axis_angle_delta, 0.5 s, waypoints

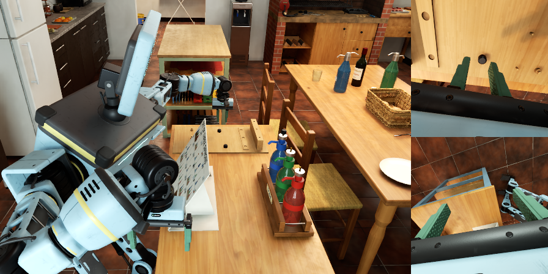R 420 -298 358, 0 -1 -100, -94 -34 0, 110. L 190 808 99, 1 -1 -100, -95 -33 -1, 33. Base. Camera 699 -749 941, -31 80 -50, 93 37 2

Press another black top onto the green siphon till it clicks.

right position: 0.0 0.0 0.1
left position: -1.6 2.1 -3.9; rotation: 0.07 0.05 1.00 3.9
base: 0.0 0.0 0.0
